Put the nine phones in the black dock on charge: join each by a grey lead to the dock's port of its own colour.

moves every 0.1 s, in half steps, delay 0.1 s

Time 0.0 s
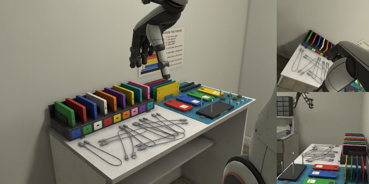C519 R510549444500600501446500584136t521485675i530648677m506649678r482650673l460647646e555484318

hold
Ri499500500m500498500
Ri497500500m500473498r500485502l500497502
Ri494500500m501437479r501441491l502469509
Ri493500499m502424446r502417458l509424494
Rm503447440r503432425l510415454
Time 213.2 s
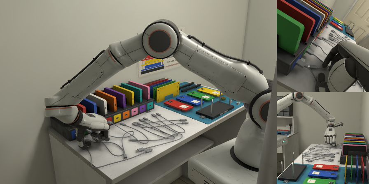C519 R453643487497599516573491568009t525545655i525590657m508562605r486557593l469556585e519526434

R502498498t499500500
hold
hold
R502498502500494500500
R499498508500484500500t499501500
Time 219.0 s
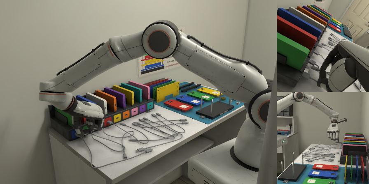C519 R448633493496599516577493564000t524557655i526574658m509564588r486561579l469560572e519527437

R493496507
R495498508
R497498508
R497498508
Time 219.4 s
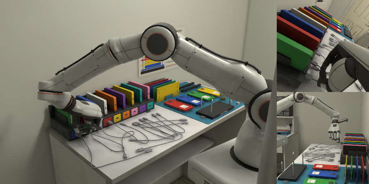C519 R446633495497599516577492564000t524557655i526574658m509564588r486561579l469560572e518529438

R495496508t502515492i503484490
R502498500t503518490i504481487
Rt503521488i504479485
Ri504479485
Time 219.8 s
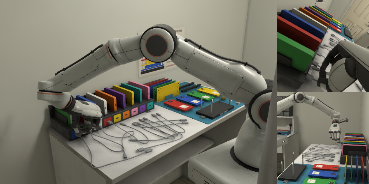C519 R446633495497599516577492564000t525557655i527573658m509564589r486561579l469560572e517530438

hold
hold
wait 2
R500496502t504524485i506476482
R500496504t504527483i506473480
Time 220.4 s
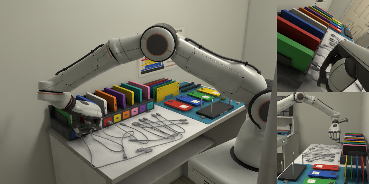C519 R446633495496599516577493564000t524557655i526573658m509564589r486561579l469560572e518529438

R498496506t505528482i507472479
R497498508
R497498508i507472478
R495496510
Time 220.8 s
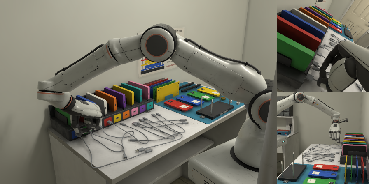C519 R446633495497599516577492564000t524558655i526573658m509564589r486561579l469560572e517530438

R493494509
R493496511
R493496511
R493496513
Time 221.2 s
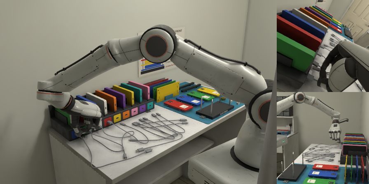C519 R445633495497599516577492564000t524558655i526573658m509564589r486561579l469560572e517531438

R493496513
R493496513
R502498500
hold
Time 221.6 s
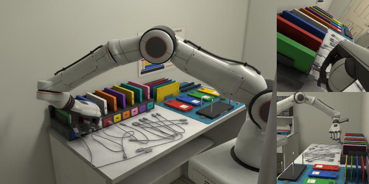C519 R445633496497599516577492564000t524558655i526573658m509564589r486561579l469560572e517531438

hold
hold
hold
hold
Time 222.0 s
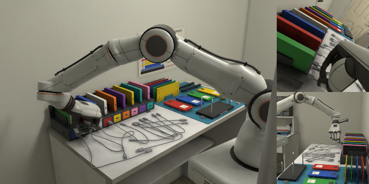C519 R445633495497599516577492564000t524558655i526573658m509564589r486561579l469560572e517530438

R506492498
R515488493
R515482489
R515478487498500502500t504526483i506474480
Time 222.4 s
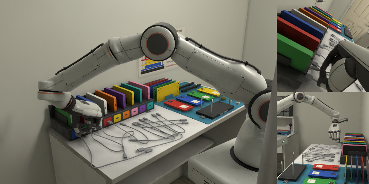C519 R446632495496599516577493564000t524558655i526573658m509564589r486561579l469560572e518528438

R511474489495500510500
R508474495491500517500t504524485i506476482
R506470494486500523500t504527483i506473480
R509468493484500529500t505528482i507472478
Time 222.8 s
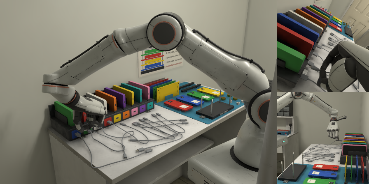C519 R448628493489599513577500564000t524558655i527573658m509564589r486561579l469560572e523520437

R511468489481500531500
R513470487481500531500
R511474485480500528500
R511476483480502528500
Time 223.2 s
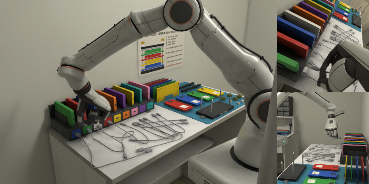C519 R448621490468595500574525563000t524558655i526573658m509564589r486561579l469560572e536507438

R511480483480502526500
R513482483480500526500
R513484483478500526500
R513484483478502528500
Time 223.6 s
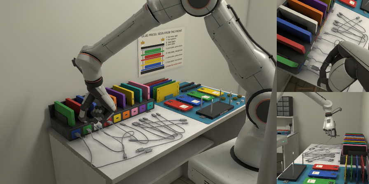C519 R449617485449585488567548557000t524558655i526573658m509564589r486561579l469560572e547498438

R511488483478502528500
R511490483478502526500
R509492487476502526500
R507494489476504526500
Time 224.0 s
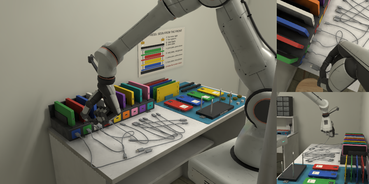C519 R450614481432570476556569546000t524558655i527573658m509564589r486561579l469560572e557493438

R507498491478504526500
R507498493478506526500
R504500496482506523500
R504500498489504515500
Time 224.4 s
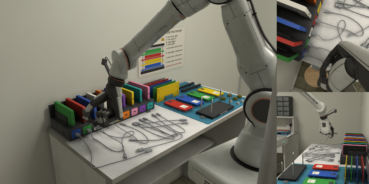C519 R450612479419551470542585531000t524558655i527573658m509564589r486561579l469560572e561491440

R502500500493502509500
R502498500t504526483i506474480
Rt503523486i505477483m500501499r499501499l500500499
Rt503519490i504481487m500501497r499501497l500501498
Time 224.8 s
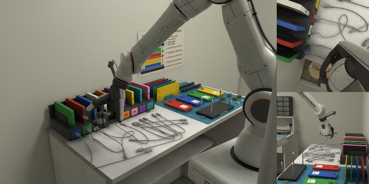C519 R450612479415542469536590525000t524558655i527573658m509564589r486561579l469560572e562491441

Rt502514492i503484490
Rt502513493i503485491m500500499r500500499l501500500
Rm500499502r500500501l501499502
Rr500500502
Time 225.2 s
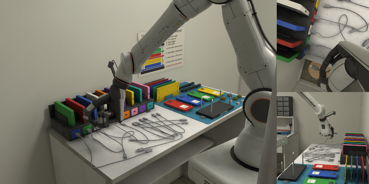C519 R450612479415542469536590525000t525557655i527573658m509565586r485562577l468561570e562491441

hold
Rm500500501
hold
hold
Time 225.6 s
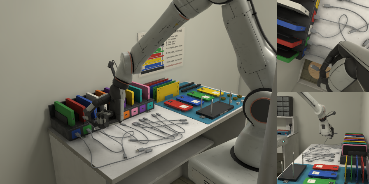C519 R450612479415542469536590525000t524557655i526573658m509564588r485562579l468560572e562491441

R498498504502498494500
R491498509507496489500
R485498513511496485500t502515491i503484489
R485498515514494481500t502515492
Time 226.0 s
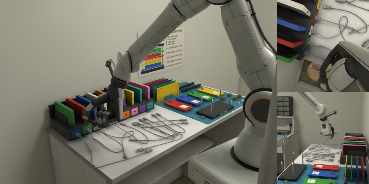C519 R449612480417547469539588528000t524557655i526573658m509564588r485562579l468560572e561492441

R483496515516494477500i503484489
R483498517516494475500t502518490i503481487
R481500516518494475500t502521488i503479485
R480500518520492474500t503523486i504477483
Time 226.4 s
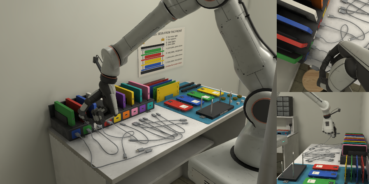C519 R446613483428562471551577538000t525557655i527573658m509564588r485562579l468560572e555495441

R481500515520492474500t504526484i506474481
R483500513520492474500t505528482i507472478
R485502513518494473500
R485502513518494475500
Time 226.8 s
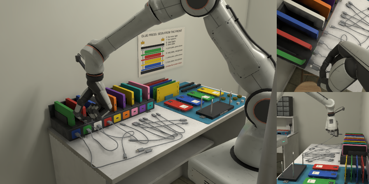C519 R442615487444579477562559552000t524558655i527573658m509564588r485562579l468560572e546500442

R489502509513496483500
R491502507509498491500
R493500507504498494500t504526483i506474480
R496502504t503523486i505477483m500501499r500500499l500500499
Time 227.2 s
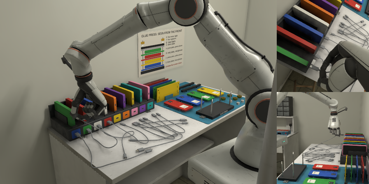C519 R440616490456588484567545559000t524558655i526573658m509564588r485562579l468560572e538506442

R498500502t503519489i505481486m500501497r500501497l500501498
Rt502514492i503484490
R502496502t502513493i503485491m499500500r500501500l501500500
Rm500499502r500500501l501499502
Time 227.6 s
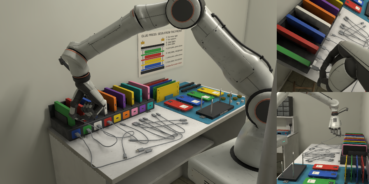C519 R439616491457589484568543560000t524557655i526573658m509565586r486562577l468561570e537507442

hold
Rr500499501
Ri502485490m500500501
R502498498
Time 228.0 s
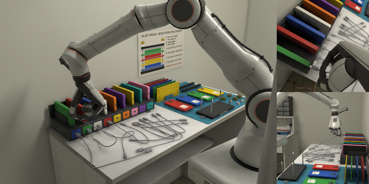C519 R439616491457589484568543560000t525557655i527573658m509564588r486562578l468560571e537507442

hold
hold
hold
hold
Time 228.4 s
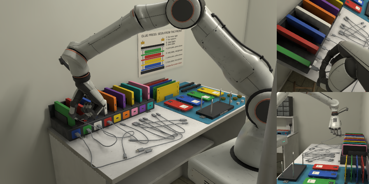C519 R439616491457589484568543560000t526557655i529573658m509564588r486561579l468560572e537507442

hold
hold
hold
R504498500500504502500
